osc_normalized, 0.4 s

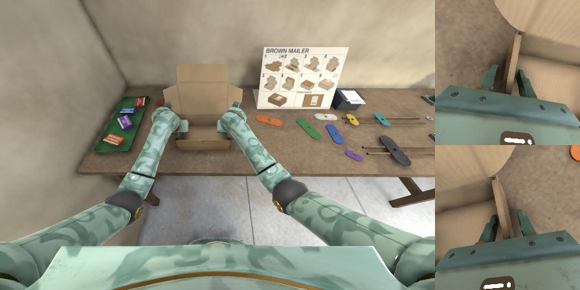R 618 -56 28, 53 0 -85, -1 -100 0, 42. L 617 180 27, 52 0 -85, -1 -100 0, 42. Base. Head 0 54. Camera 144 0 567, 58 0 -81, 0 -100 0

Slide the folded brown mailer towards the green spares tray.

[-0.011, -0.037, 0.426, 0.000, 0.000, 0.000, 0.23, -0.029, 0.050, 0.417, 0.000, 0.000, 0.000, 0.23, 0.000, 0.000, 0.000, 0.000, 0.000]
